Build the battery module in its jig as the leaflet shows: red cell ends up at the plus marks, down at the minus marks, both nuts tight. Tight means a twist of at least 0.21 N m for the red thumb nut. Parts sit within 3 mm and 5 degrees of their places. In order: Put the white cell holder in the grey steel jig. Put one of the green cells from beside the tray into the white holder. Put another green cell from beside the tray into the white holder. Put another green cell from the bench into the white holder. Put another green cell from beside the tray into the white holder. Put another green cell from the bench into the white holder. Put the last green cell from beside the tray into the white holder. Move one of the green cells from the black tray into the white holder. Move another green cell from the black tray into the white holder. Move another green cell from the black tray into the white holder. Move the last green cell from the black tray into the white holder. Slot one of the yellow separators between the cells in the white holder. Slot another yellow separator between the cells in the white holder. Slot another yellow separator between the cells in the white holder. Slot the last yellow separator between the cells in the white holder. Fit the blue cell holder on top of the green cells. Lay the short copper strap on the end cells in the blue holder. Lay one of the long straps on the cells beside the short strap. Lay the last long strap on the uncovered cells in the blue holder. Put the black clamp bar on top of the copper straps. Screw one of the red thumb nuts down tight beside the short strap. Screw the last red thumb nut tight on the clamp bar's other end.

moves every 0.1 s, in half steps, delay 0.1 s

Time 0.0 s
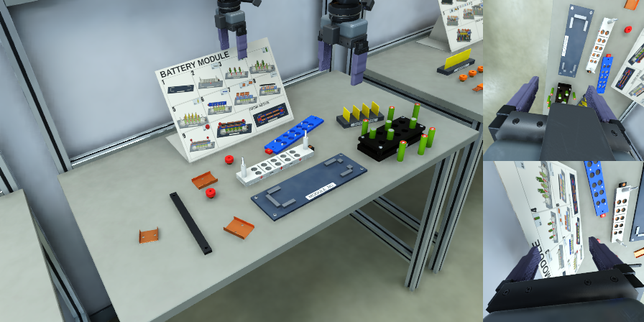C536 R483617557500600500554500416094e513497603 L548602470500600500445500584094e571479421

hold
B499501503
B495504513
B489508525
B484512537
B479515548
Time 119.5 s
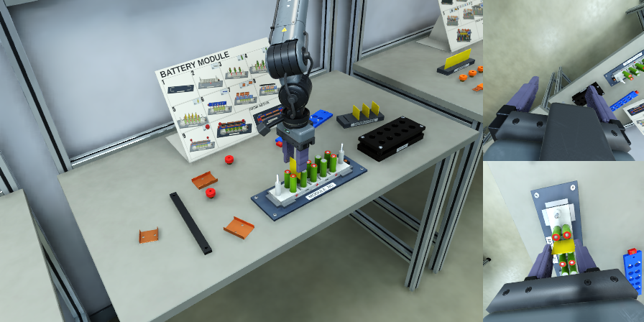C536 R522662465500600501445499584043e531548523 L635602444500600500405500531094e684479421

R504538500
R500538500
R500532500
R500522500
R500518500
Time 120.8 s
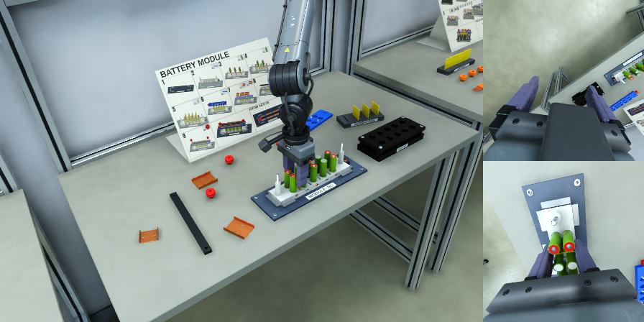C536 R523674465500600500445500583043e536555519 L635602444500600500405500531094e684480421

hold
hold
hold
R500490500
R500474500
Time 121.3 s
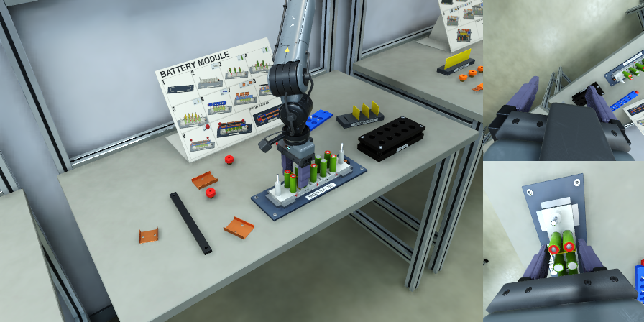C536 R523674465500600500445500583056e536555519 L635602444500600500405500531094e684479421

R502460504
R507454510
R517462525499502498500
R528478544499506498500
R542490562500508500500
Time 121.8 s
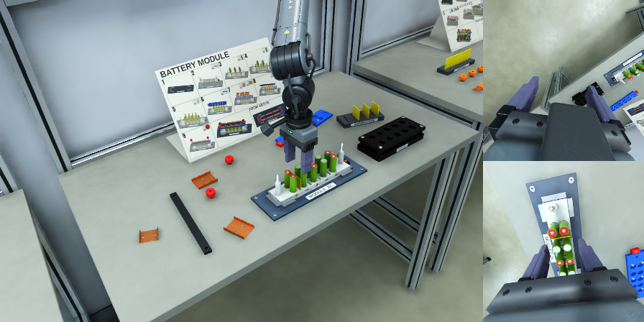C536 R525664469500600500446500584056e531548526 L635602444500600500405500531094e684479421

R553496576500508500500
R557498584502508499500
R558498585502508499500
R557498584500508500500
R558498585499508498500
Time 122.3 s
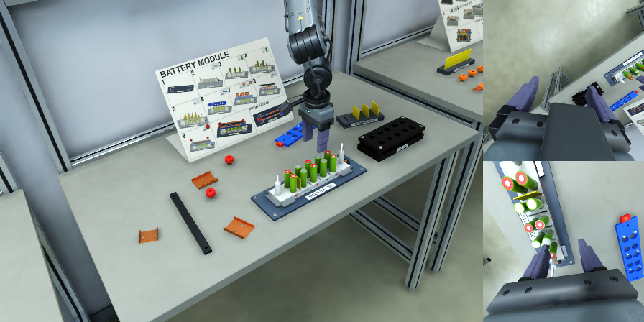C536 R540662491500600501453499588056e529539540 L635602444500600500405500531094e684480421

R558498585499508498500
R558498585500508500500
R558498585500508500500
R558498585500508500500
R558498585500510500500
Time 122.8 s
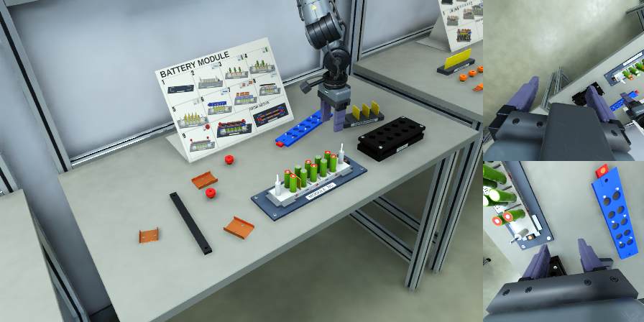C536 R556662515500600500460500592056e528530549 L635602444500600500405500531094e684480421

R558496585500510500500
R558496585499508498500
R557498584499508498500
R557498584500508500500
R557498584500508500500
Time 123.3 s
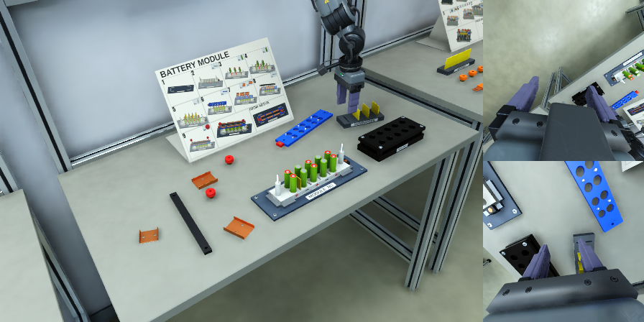C536 R573661539500600500468500595056e529528554 L635602444500600500405500531094e684479421

R549502572500508500500
R538508555
R525518537500502500500
R514528520500502500500
R505528506
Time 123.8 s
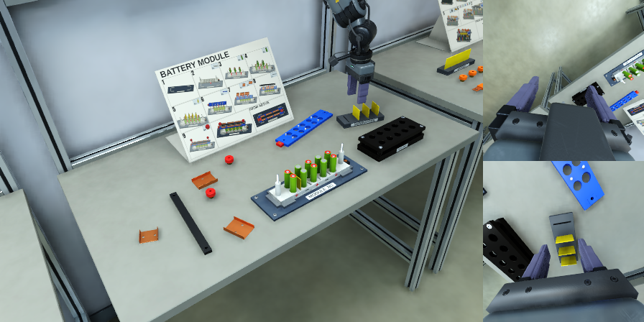C536 R583664555500600501473500596056e532533558 L635602445500600500405500531094e684479421

R501518502
R500512500
R499508498
hold
R500502500
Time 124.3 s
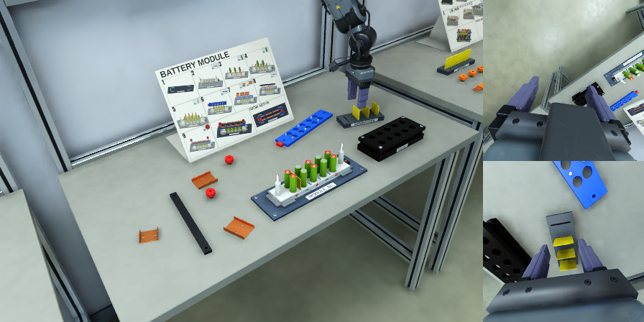C536 R584668555500600500473500596056e534538559 L635602444500600500405500531094e684479421

hold
hold
hold
R501512502
R503524501
R502528499
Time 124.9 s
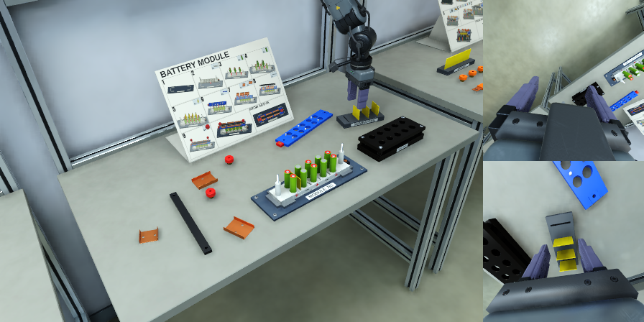C536 R584669555500600500473500596056e534539559 L635602444500600500405500531094e684479421

R500528500e508522494
R500522500
R500512500
R499506503
hold
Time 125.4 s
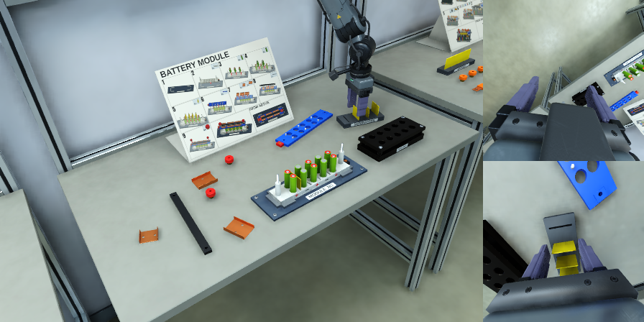C536 R584676555500600500473500596056e536544559 L635602444500600500405500531094e683479421

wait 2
R500500500500500500460
R500502500500500500460
R500502500500500500460
hold
R500500500500500500460
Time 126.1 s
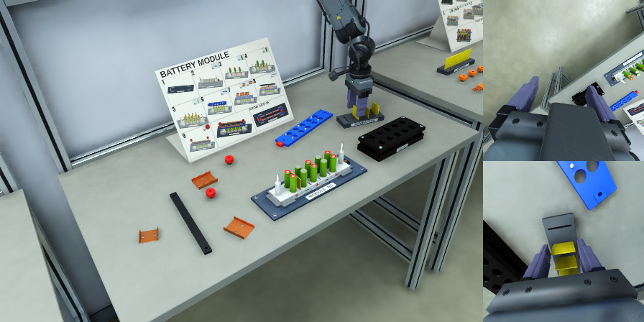C536 R584676555500600500473500596046e537544559 L635602444500600500405500531094e683479421

R500500500500500500490
R500500500500500500490
R500496500500500500490
R500482500
R500468500
R495458494
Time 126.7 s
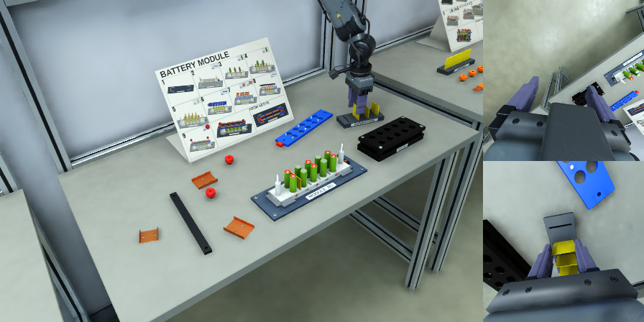C536 R584673555500600500473500596043e536543559 L635602444500600500405500531094e683479421

R489454483500498500500
R478464464500496500500
R466478445500494500500
R456484428500494500500
R447486419500492500500
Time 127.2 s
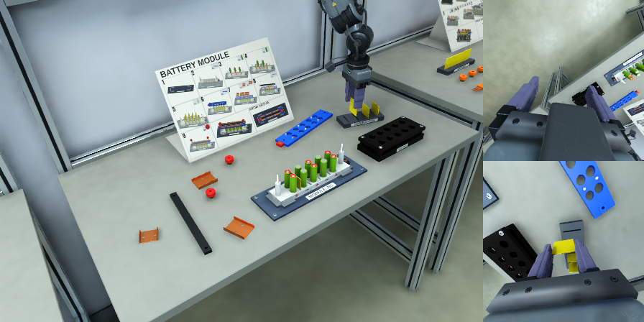C536 R578664546500600500470500595043e531533556 L635602444500600500405500531094e683479421

R444486414500490500500
R446484413502492499500
R447484415502492499500
R445486416500490500500
R444486414500490500500
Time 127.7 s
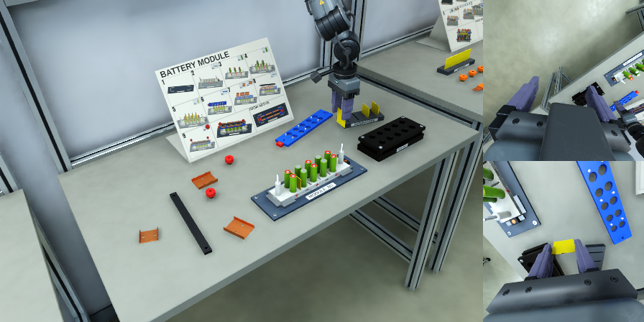C536 R563660522500600501462500592043e528527551 L635602444500600500405500531094e683479421

R446484413500492500500
R446484413500492500500
R447486415500492500500
R447486415500492500500
R446486413500490500500
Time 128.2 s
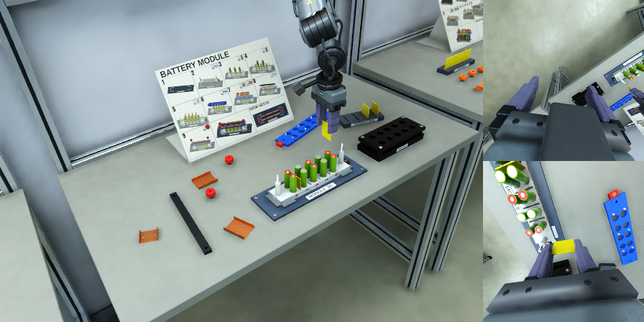C536 R547655498501600500454500589043e527530546 L635602444500600500405500531094e683479421

R445484416500490500500
R446484417500492500500
R452490425501492502500
R462496436501494502500
R474514457500496500500
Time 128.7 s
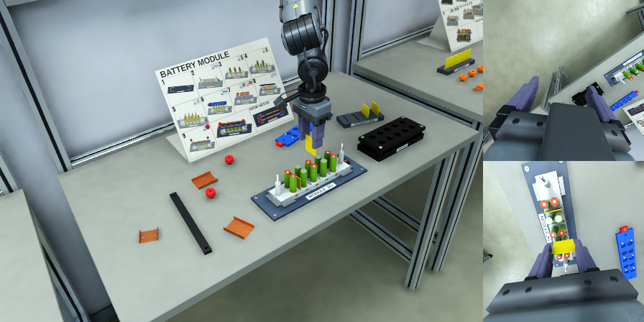C536 R533652475501600501447500585043e528538536 L635602444500600500405500531094e683479421

R484530477
R493538490500498500500
R498536496
R500526500
R499514503
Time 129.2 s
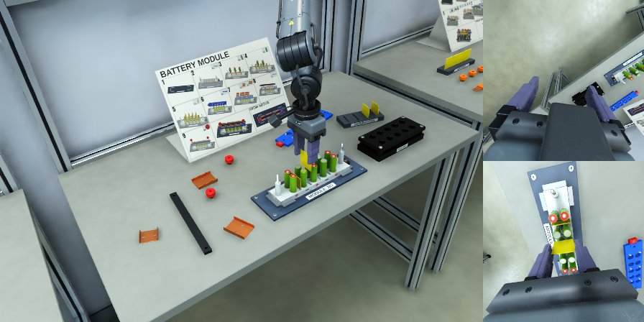C536 R530660470501600501445500584043e531546529 L635602444500600500405500531094e683479421

R500508500
R502506499
hold
hold
R498500501
hold
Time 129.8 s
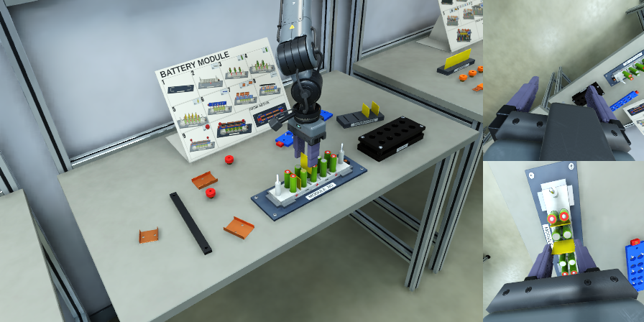C536 R530662470501600501445500584043e531547529 L635602444500600500405500531094e683479421

R500502500
R500514500
R500530500
R500538500498498501500
R499538498
R500530500
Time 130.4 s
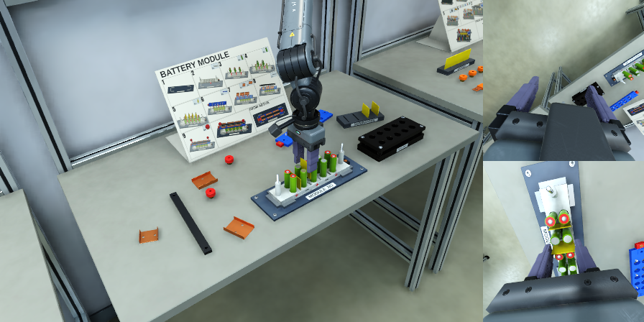C536 R530667470501600500445500583043e533550527 L635602444500600500405500531094e683479421

R502522499
R498518501
R498516501
hold
R498502501
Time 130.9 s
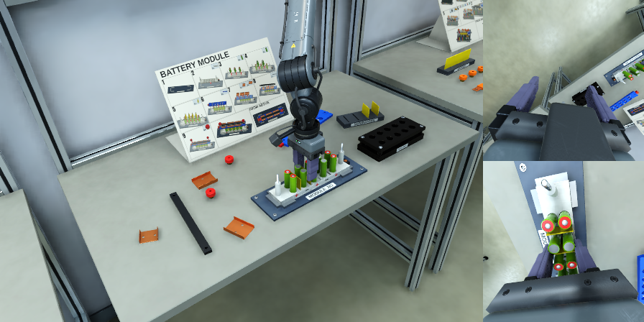C536 R530674470501600500444501583043e535554525 L635602444500600500405500531094e683479421

hold
hold
R498502501500500500513
hold
hold
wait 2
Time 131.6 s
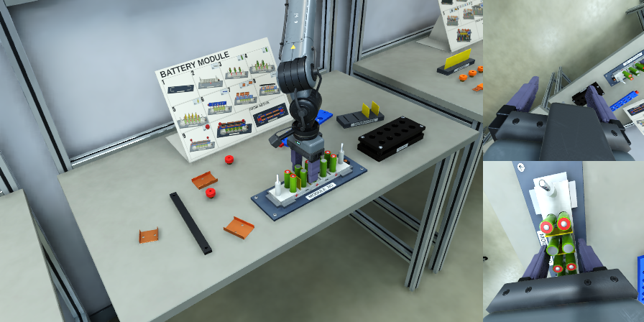C536 R530674470501600500444500583056e535554525 L635602444500600500405500531094e683479421

hold
R500488500
R500472500e487478504
R502458504
R507452510500502500500
R519458524500504500500
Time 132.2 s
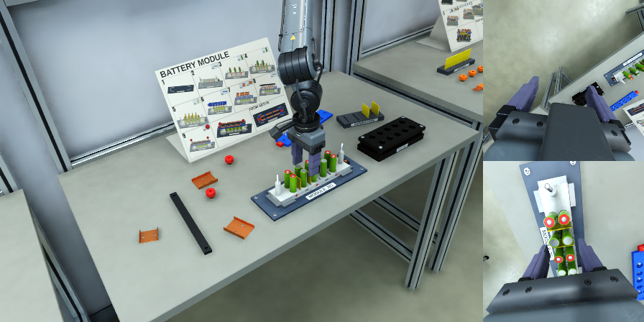C536 R530667471500600500445500583056e533550527 L635602444500600500405500531094e683479421

R532472542502504499500
R543482561502506499500
R552486575500508500500
R558486581500508500500
R559488583500508500500
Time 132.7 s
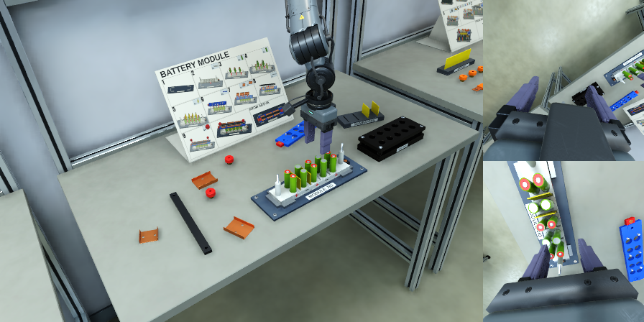C536 R541660486500600500450500586056e529540538 L635602445500600500405500531094e683479421

R559492580499508498500
R560496582499508498500
R559500583500510500500
R559502583500510500500
R559504583500508500500
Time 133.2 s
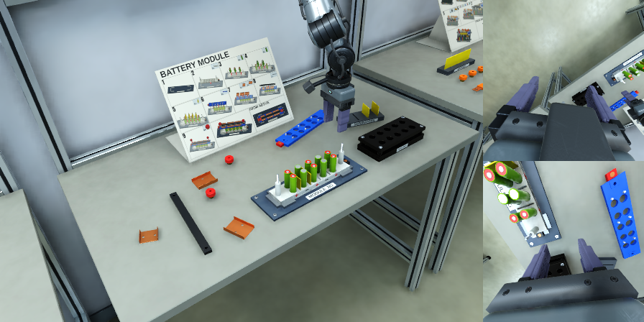C536 R558659509500600500457500590056e528531547 L635602444500600500405500531094e683479421

R559504584500508500500
R559502584500508500500
R560502582500508500500
R560504582500508500500
R559504583500508500500
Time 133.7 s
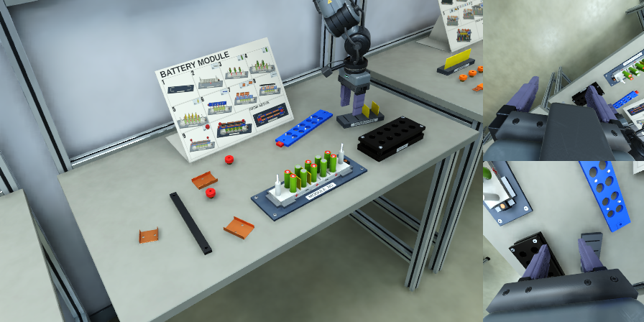C536 R574660533500600500465500594056e529529553 L635602444500600500405500531094e683479421

R559502583499508498500
R558502581499508498500
R551506571500508500500
R539514552500506500500
R526522534500504500500
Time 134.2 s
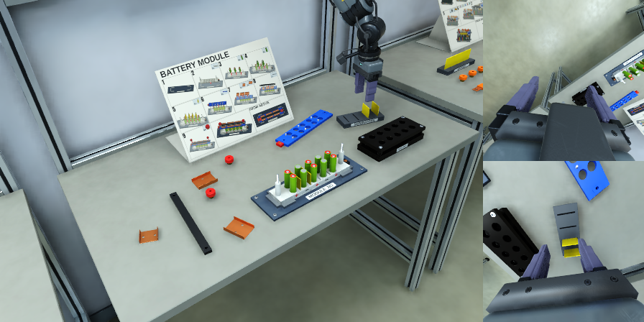C536 R590661554501600501472500596056e533535559 L635602445500600500405500531094e683479421

R513528518
R506526508
R501518502
R499512498
R499508498
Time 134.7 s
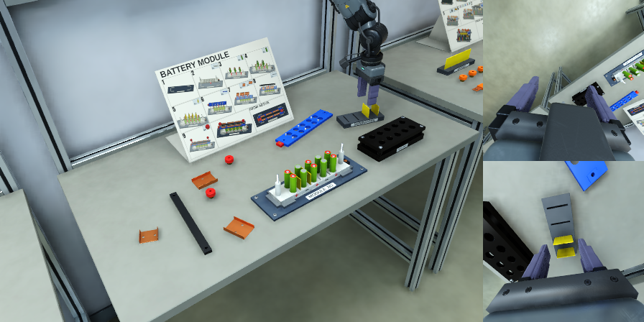C536 R592667558501600500473500596056e537541562 L635602444500600500405500531094e683479421

R500504500
hold
R500500500
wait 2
R501512502e502512495
R503526501
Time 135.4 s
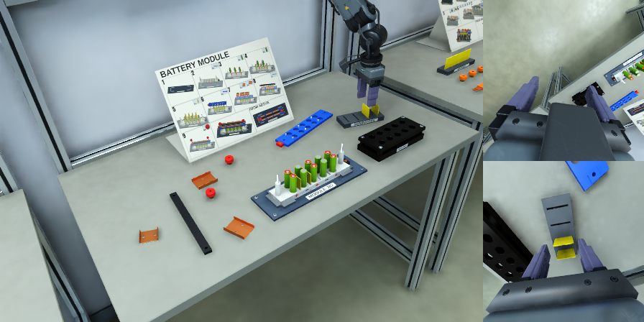C536 R592668558501600500473500596056e537542562 L635602444500600500405500531094e683479421

R502530499
R501526502
R498520501
R500514500
hold
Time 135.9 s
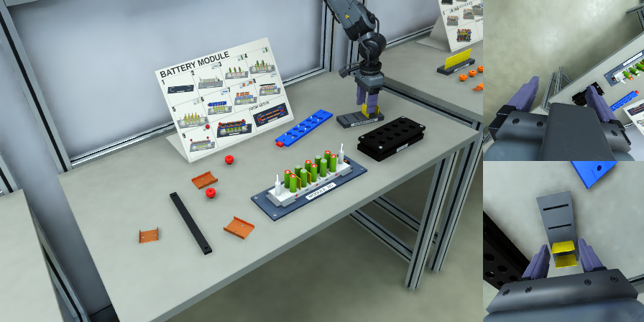C536 R592675558501600500473500596056e539547561 L635602444500600500405500531094e684479421

hold
hold
R498502501500500500460
R500502500500500500460
R500502500500500500460
hold
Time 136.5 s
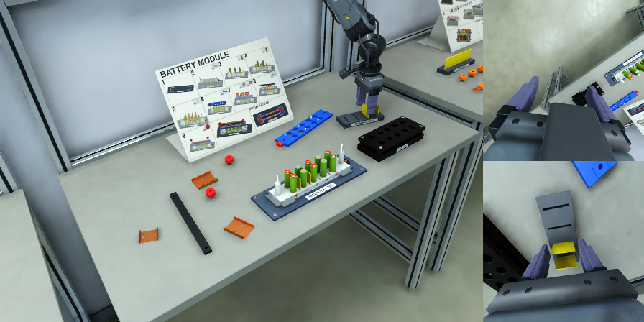C536 R593676558501600500473500596049e540548561 L635602444500600500405500531094e684479421

R500500500501500502460
R500500500501500502490
R500500500500500500490
R498498501500500500490
R500484500
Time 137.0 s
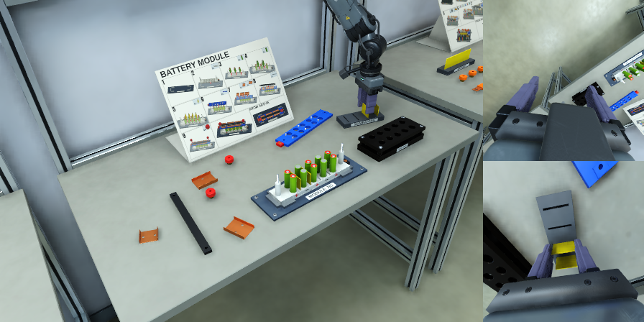C536 R593676558500600500473500596043e540548561 L635602444500600500405500531094e684479421

R499468498
R495456494
R488454486500498500500
R479464466499496498500
R467478447499494498500
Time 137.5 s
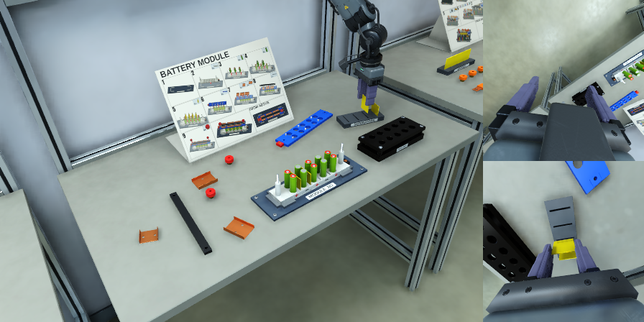C536 R591666555500600501472500596043e536542560 L635602445500600500405500531094e684479421

R454484429500492500500
R447484419500492500500
R443484416500492500500
R444484418502492499500
R444486418502490499500
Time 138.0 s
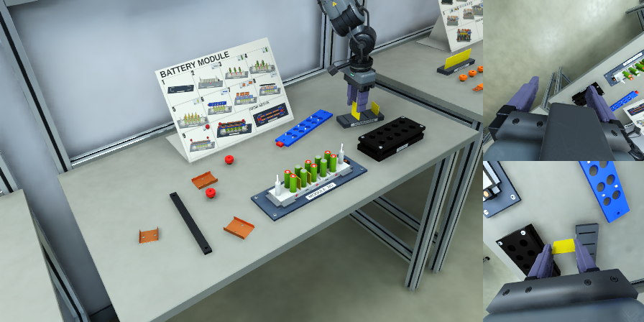C536 R577661535500600500465500594043e530532554 L635602444500600500405500531094e684479421

R445486416500490500500
R443484416500492500500
R443484416500492500500
R445484416500490500500
R445486416500490500500
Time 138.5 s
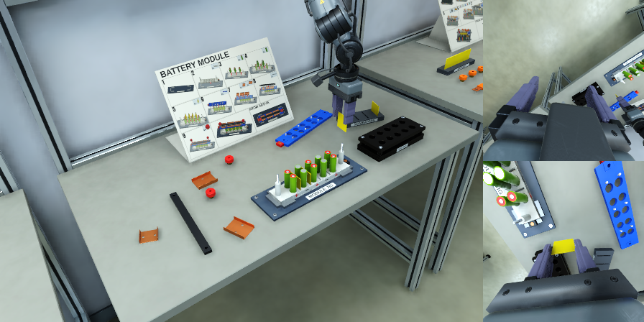C536 R561657511501600500457500590043e528529549 L635602444500600500405500531094e684479421

R445486416500492500500
R445484416502492499500
R446484417502490499500
R447486419500490500500
R451490428500492500500
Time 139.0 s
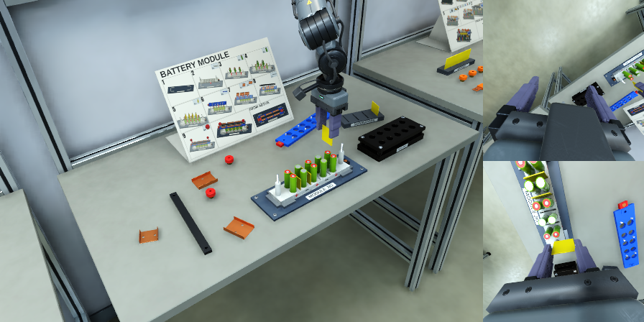C536 R546653488501600501449500586043e527534542 L635602444500600500405500531094e683479421

R460498442500494500500
R474514461e504520471
R486530476499498503500
R495538489
R500536500500500500500
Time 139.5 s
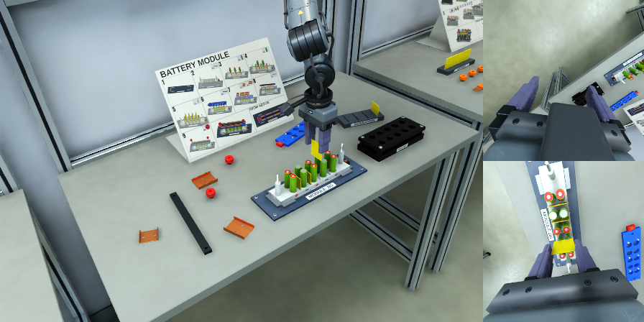C536 R538656475501600501445500584043e529541534 L635602444500600500405500531094e683479421

R499524503
R499514498
R500510500
R500506500
R500502500
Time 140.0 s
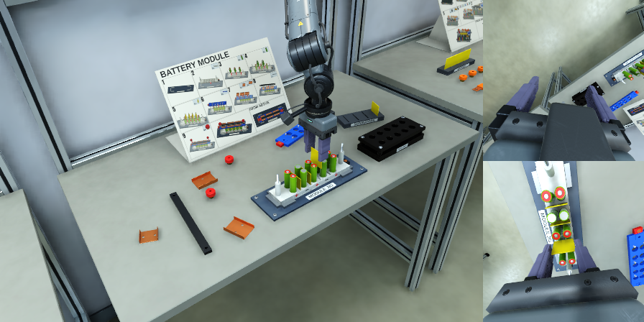C536 R538662476501600501445500584043e530545532 L635602444500600500405500531094e683479421

hold
hold
R498514501
R497530499
R499538498498500501500
R500536500
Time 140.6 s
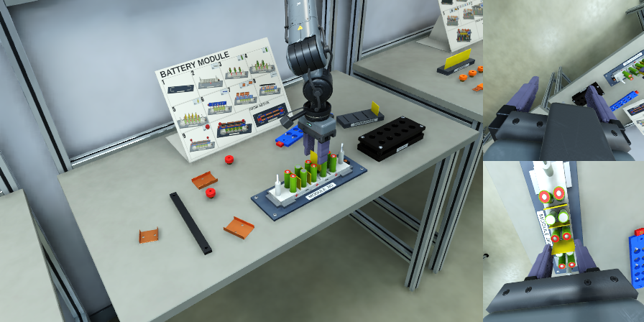C536 R538665475501600501445500584043e531547532 L635602445500600500405500531094e683479421

R501530502
R500522500
R500518500
R500516500
R500510500
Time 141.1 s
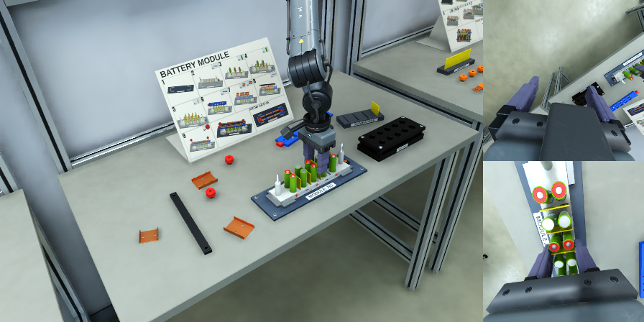C536 R538673475501600500445500584043e534552530 L635602444500600500405500531094e683479421

hold
hold
R498500501500500500513
hold
hold
hold
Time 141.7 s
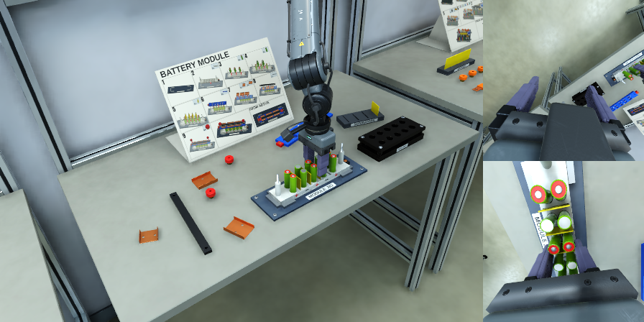C536 R538674475501600500445500584043e534553529 L635602444500600500405500531094e683479421

R500500500
hold
R502496499
R502480499
R501462502
R504452509
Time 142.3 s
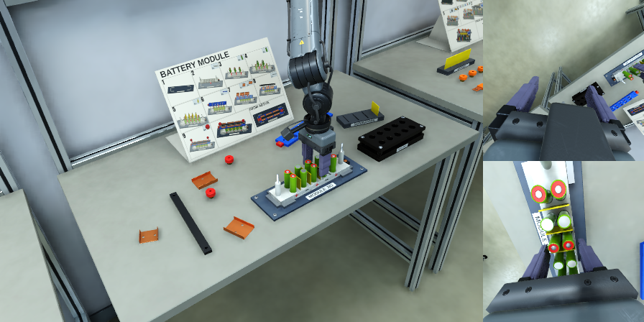C536 R538672475501600500445500584056e533552530 L635602444500600500405500531094e684479421

R515452522500502500500
R533462544500504500500
R546472562500506500500
R558480576502508499500
R562486581501508497500
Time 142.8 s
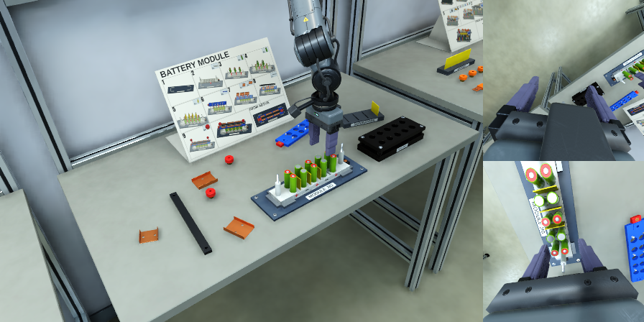C536 R544661484500600500448500585056e529541538 L635602444500600500405500531094e684479421

R564492584499510498500
R563498587500510500500
R566502588500508500500
R565502586500508500500
R565504586500510500500
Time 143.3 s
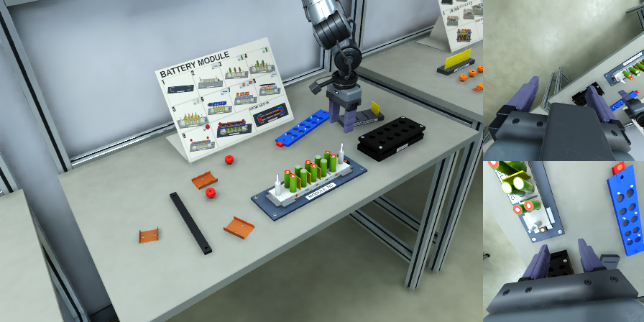C536 R562659508501600500455500589056e528532548 L635602444500600500405500531094e684479421

R564504584500510500500
R565502586500508500500
R565502586500508500500
R565504586500510500500
R565504586500510500500
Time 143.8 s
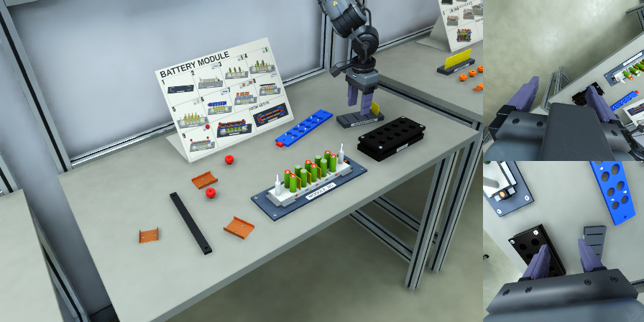C536 R580659532500600500463500593056e530532554 L635602444500600500405500531094e684479421

R564502584500508500500
R560504582500508500500
R552508570498508501500
R541514556498506501500
R526522534500504500500
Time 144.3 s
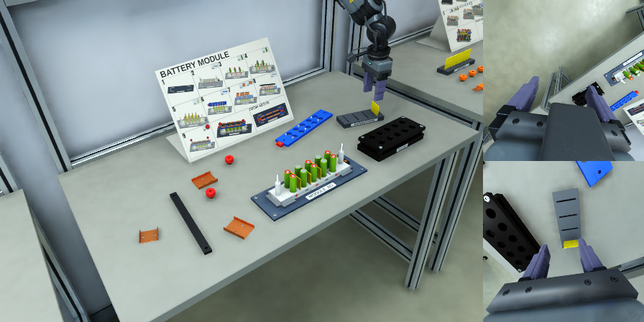C536 R597661555500600500471500596056e537541562 L635602445500600500405500531094e684479421

R513530513
R504526504
R501518502e504514494
R499510498
R499506498
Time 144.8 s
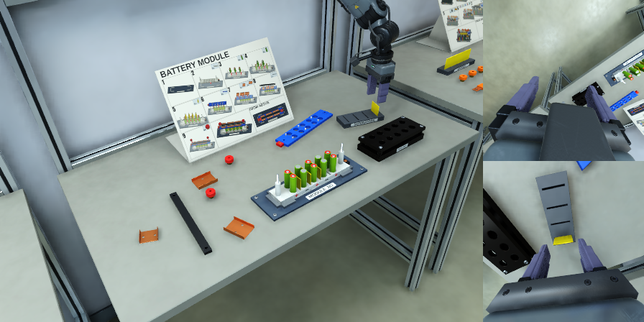C536 R601667560500600500473500596056e541547564 L635602445500600500405500531094e683479421

hold
R500502500
hold
hold
R500512500
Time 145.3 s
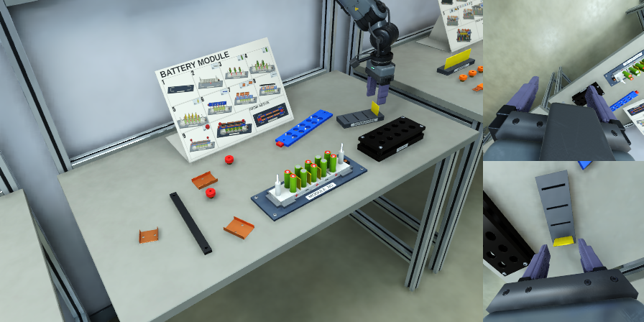C536 R601668560500600500473500596056e541548564 L635602444500600500405500531094e684479421

R501524502
R503528501
R502528499
R499522498
R500512500
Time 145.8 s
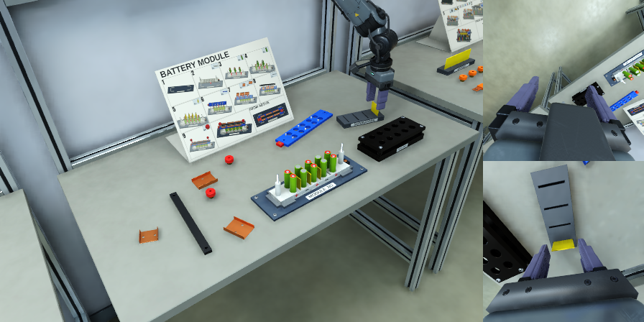C536 R601674560500600500473500596056e543551564 L635602444500600500405500531094e684479421

hold
R500502500
hold
hold
R498500501500500500460
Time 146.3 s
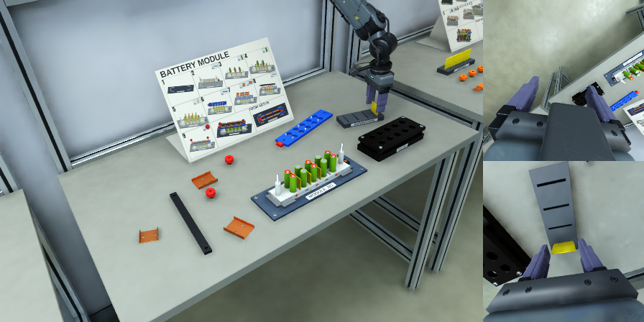C536 R601676560500600500473500596056e544553564 L635602444500600500405500531094e684479421

R498502501500500500460
R500502500500500500460
hold
hold
R501500502500500500460
